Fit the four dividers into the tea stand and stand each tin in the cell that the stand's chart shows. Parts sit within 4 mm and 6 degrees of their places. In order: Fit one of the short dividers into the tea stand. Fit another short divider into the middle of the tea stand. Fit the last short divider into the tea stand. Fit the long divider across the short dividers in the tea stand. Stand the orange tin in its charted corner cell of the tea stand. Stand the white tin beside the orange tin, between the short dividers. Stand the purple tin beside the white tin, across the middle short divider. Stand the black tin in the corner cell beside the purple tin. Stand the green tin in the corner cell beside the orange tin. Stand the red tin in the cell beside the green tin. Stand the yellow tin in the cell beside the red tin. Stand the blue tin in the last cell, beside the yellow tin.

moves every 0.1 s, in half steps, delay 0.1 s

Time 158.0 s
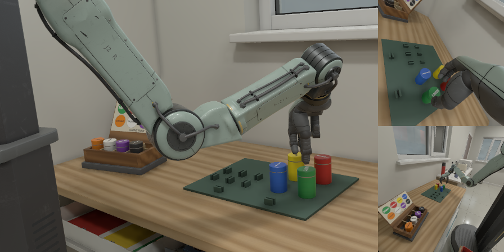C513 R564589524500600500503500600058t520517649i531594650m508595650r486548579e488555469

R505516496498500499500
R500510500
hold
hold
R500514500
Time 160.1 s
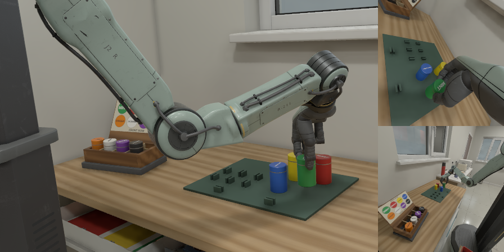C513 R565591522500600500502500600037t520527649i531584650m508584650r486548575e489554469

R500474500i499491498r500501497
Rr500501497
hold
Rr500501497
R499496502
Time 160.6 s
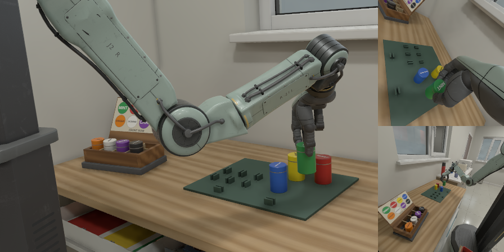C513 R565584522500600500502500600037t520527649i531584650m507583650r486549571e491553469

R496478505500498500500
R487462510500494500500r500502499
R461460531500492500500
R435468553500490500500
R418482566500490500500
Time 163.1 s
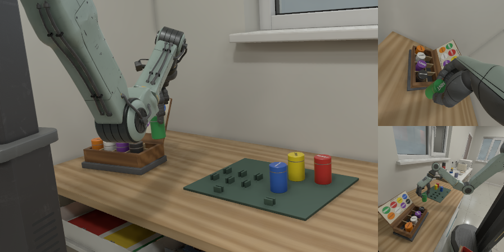C513 R466575602500600499458501591037t520527649i531584650m507583650r486552568e456554504

R415498569503490500500
R415498569503490500500
R415498569502490501500
R415496569502490501500
R416496567503490500500
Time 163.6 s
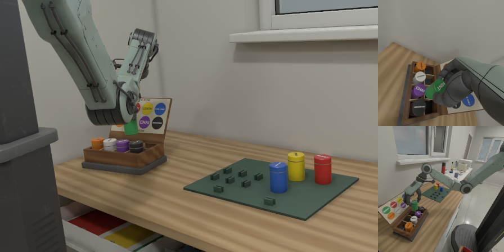C513 R442575621500600499449501586037t520527649i531584650m507583650r486552568e448546518

R423498562503490500500
R433498555502490501500
R451502541502494501500
R469506527502496501500
R488512513
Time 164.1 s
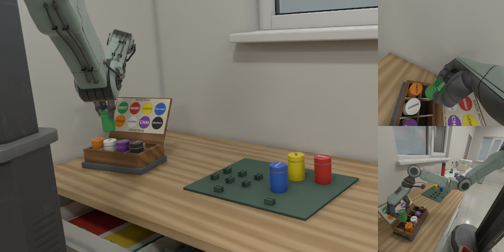C513 R422575637500600499442501581037t520527649i531584650m507583650r486552568e441534531

R498510506
R503508500
hold
hold
R500500500
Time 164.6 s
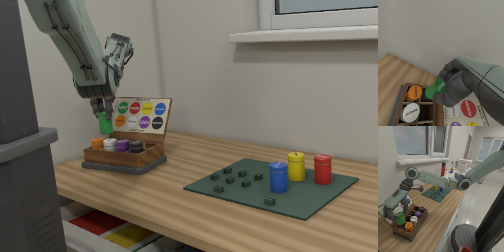C513 R420577638500600499441500581037t520527649i531584650m507583650r486552568e440533532

hold
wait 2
R503508500502500501500
R507520500t500515497m501493498
R506530499500500503500
R502534501
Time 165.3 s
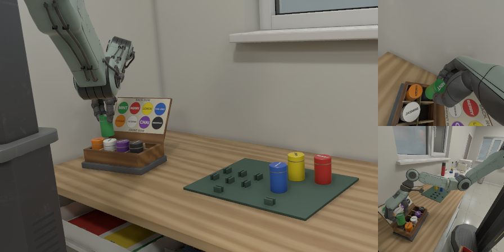C513 R421580638499600500441499581037t519527649i531584650m508583650r486552568e440534532

R500536500
R500534500
R498540499
R500544500
R500538500
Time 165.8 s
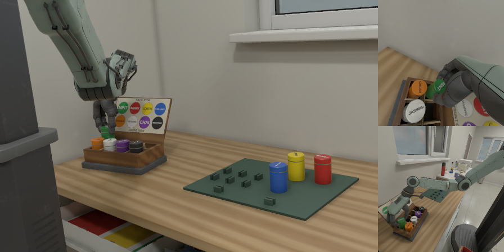C513 R421591638498600500441499581037t519527649i531584650m508583650r486552568e441534531

R500528500
R500518500
R500510500
hold
hold
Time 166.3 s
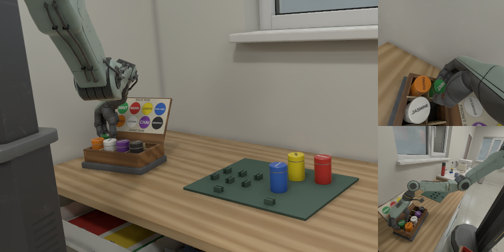C513 R421597639498600500441499581037t519527649i531584650m508583650r486552568e441534531

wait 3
Rt501508499i499495499m500496499
Rt501500500i500499500m500499500
Rt500499500i500501500m500501500
Ri500501500
R500498500t499500500i500501500m500501500
R500494500t500499500i500501500m500501500
R500478500t500495500i500505500m500506500r500500501
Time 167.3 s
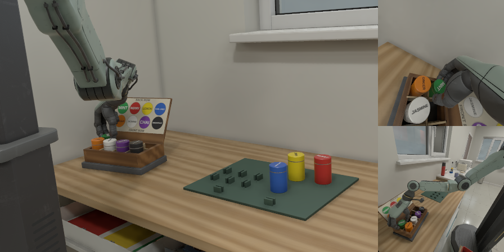C513 R421597639498600500441499581041t519524649i531585650m508585650r486552568e441534531

R502460497500502500500t500499500i500502500m500503500r500499503
R522448487498508499500t500497500i500504500m500504500r500498505
R546444472498512499500t500496500i500505500m500505500r500497507
R569462459497516500500t500495500i500506500m500506500r500498507
R586486450497518500500r500499506
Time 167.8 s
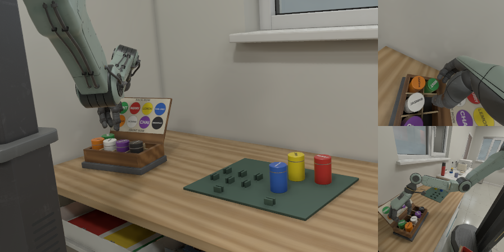C513 R428585635499600500447499585052t519520649i531592651m509591651r486549574e442538527

R594500446496518499500m500502499
R595502444496518499500r500500502
R595502444496518499500
R595504444496520499500r500500501
R595502447496520499500
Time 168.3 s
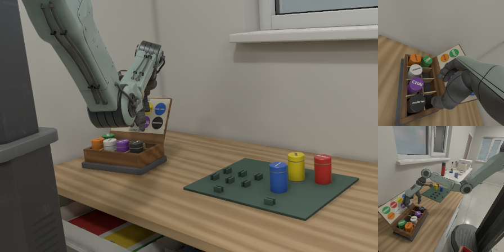C513 R453584619499600498463501593058t519517649i531594650m509595650r486549579e451548515

R597502445496518499500
R595502444496518499500
R594502446496518499500
R594500446497518498500
R594502446497520498500
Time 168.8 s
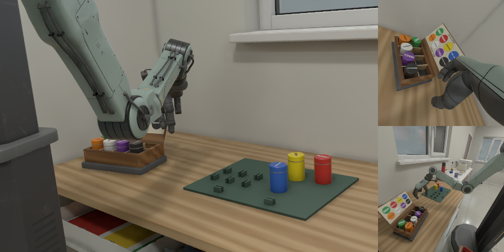C513 R479584604498600496480504598058t519517649i531594650m509595650r486549580e458554504

R594502446497520500500
R594500446497518500500
R592500444496518499500
R592500444496518499500
R594500446497518498500
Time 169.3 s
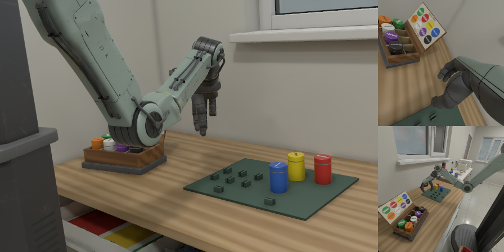C513 R503584590497600495496505600058t519517649i531594650m509595650r486549580e466556496

R593500447497518498500
R593500447496518499500
R594500446496518499500
R594500446498518499500
R591500446498520499500
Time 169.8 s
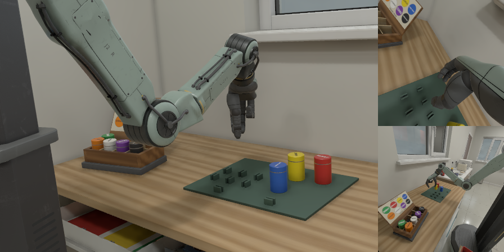C513 R531584573496600492515508598058t519517649i531594650m509595650r486549580e475555491

R591500446497520498500
R594500446497518498500
R594500446497518498500
R594500446497518498500
R592500444496518499500
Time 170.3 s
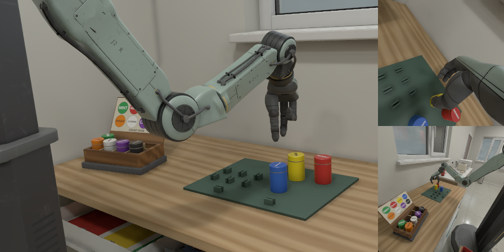C513 R557585558495599491533510594058t519517649i531594650m509595650r486549580e486551487

R591498446498518499500
R585502451498518499500
R574510456497516498500
R549522472497512498500
R521532489500508497500
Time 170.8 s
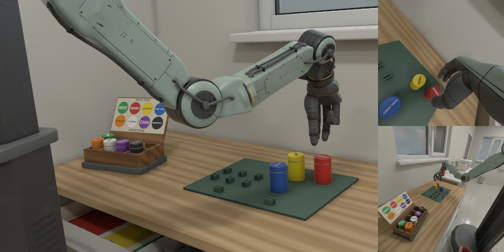C513 R580586544493599489548512587058t519517649i531594650m509595650r486549580e498544484

R505530496
R500522500498502499500
R499510502
hold
hold
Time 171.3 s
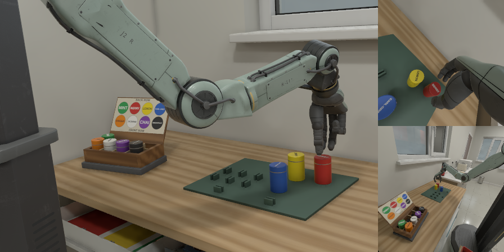C513 R581592544494599489550513585058t519517649i531594650m509595650r486549580e498544484

R497514500
R498528499t500502499i500497499m500499500
R500532500t500505499i500494499m500495500
R502528501t500505500
R500522500t500504500i500495500m500495500
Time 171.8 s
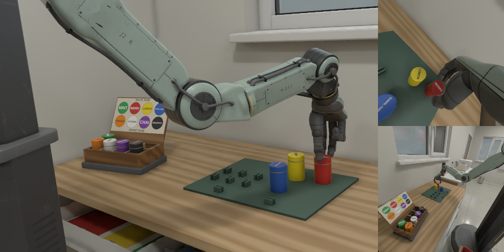C513 R581598544494599489550513585052t519520648i531590650m509592650r486549580e497545483

R498514499t500503500i500496500m500495500
Rt500504500i500496500m500495500
Ri500496500m500495500
Rt500504500i500496500m500496500
Rt500499500i499501500m500495500
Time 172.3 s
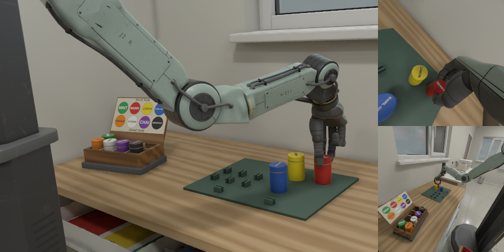C513 R581600543494599489550513585041t519524649i531585650m509585650r486549580e497545483

R500498500t500503500i499499500m500499500
R500488500t501510499i499497500m499498499r500500497
R500474500t501517497i499493499m499496498
R502452501t501513498i500494499r500500496
R500434500t501513497i499491498m500493498r500500497
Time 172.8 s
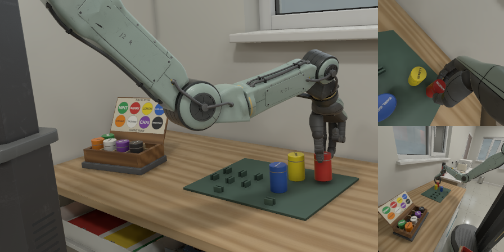C513 R581596543494599489550513585038t519527648i531585650m508584650r486549577e497545483

R500436500t501514497i499490498m500492498r500500497
R498452499r500500497
R499476502r500501497
Rt501515497r500501497
R500500500
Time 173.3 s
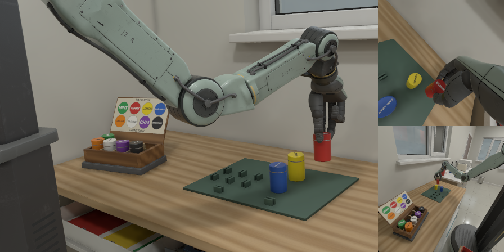C513 R581584544494599489550513585037t519527648i531584650m508583650r486549572e499543484

Rr500501497
hold
hold
R495478504500502500500r500501498
R486460509500506500500
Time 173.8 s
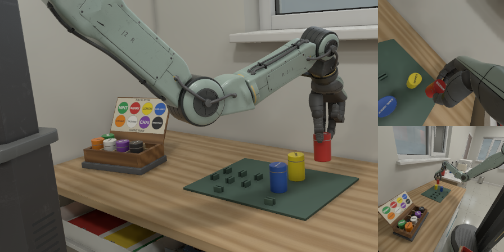C513 R581584544494599489551513585037t519527648i531584650m508583650r486551569e499543484

R458458526500510500500
R427468543500514500500
R409482554500514500500
R405494556500514500500
R405500556499514502500
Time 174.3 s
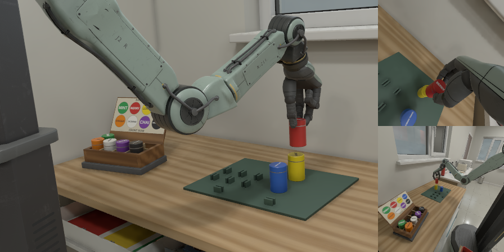C513 R564575554493599490560512579037t519527648i531584650m508583650r486551567e491548488

R406500554499514502500
R408500556502514501500
R405500556502514501500
R405498556499514502500
R408498556499514502500
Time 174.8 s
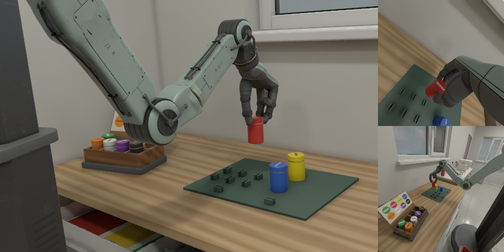C513 R538575569492599492570512570037t519527648i531584650m508583650r486551567e475554493

R408498556500514500500
R406498554500514500500
R405500556499514502500
R405500556500514503500
R408498556502514501500
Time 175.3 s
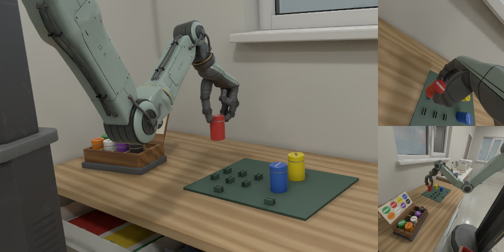C513 R512575585490599492580513559037t519527648i531584650m508583650r486551567e463555500

R408498556500514500500
R408498556500514500500
R406498554500514500500
R406498554499514502500
R405498556500514503500
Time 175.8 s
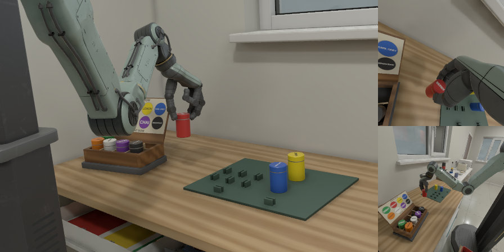C513 R486574600489599494587512547037t519527648i531584650m508583650r486551567e452552509

R405498556502514501500
R406498554500514500500
R408498556500516500500
R408498556502516501500
R406498554502514501500
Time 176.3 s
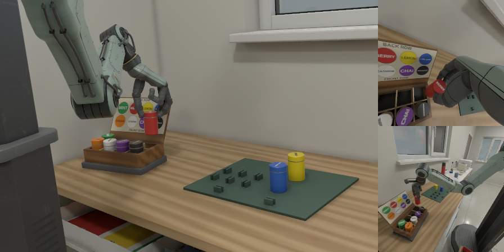C513 R460574616488599495593512534037t519527648i531584650m508583650r486551567e440544522

R406498554500512500500
R415498549500512500500
R427498543502512501500
R446502532502508501500
R464506521502504501500
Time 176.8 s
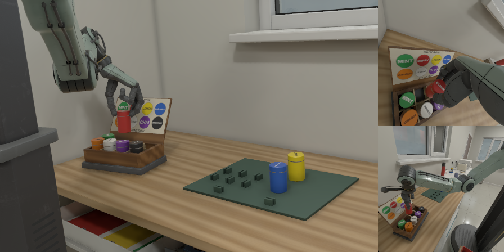C513 R437574629488599497597512522037t519527648i531584650m508583650r486551567e427528535

R483510510502502501500
R495510504
R502508501
R502502501
hold
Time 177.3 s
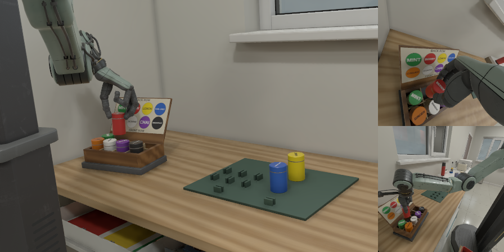C513 R433577632488599497597513521037t519527648i531584650m508583650r486551567e425524538

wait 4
R501500498
hold
hold
hold
R497508498502502494500
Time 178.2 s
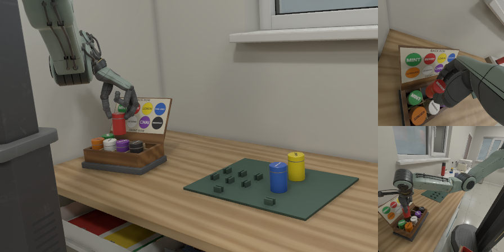C513 R433577632487599498597513521037t519527648i531584650m508583650r486551567e425524538

R494518495506502489500
R495530496i498490498m501493498
R498536499
R500536500
R500536500
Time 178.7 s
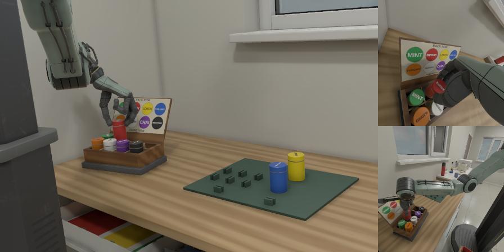C513 R433584631492600500598508520037t519527649i530584650m509583650r486551567e423526536

R500538500
R500542500
R500538500
R500530500
R501518498
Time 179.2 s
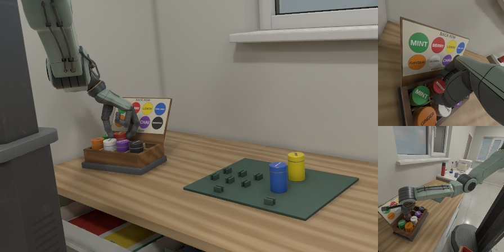C513 R433595631492600500598508520037t519527649i530584650m509583650r486551567e423526536

R500510500
R500504500
hold
hold
hold
hold
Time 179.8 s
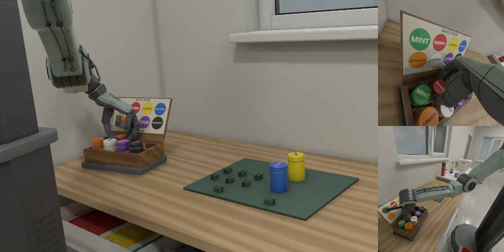C513 R433596631492600500598508520037t519527649i530584650m509583650r486551567e423526536

Rt501508499i499495499m500497499
R500500500t499500500i500499500m500499500
Rt500499500i500501500m500501500
hold
R500498500t501500500i500501500m500501500
R500494500t500499500i500501500m500502500
R501480498t500496500i500506500m500506500r500500501
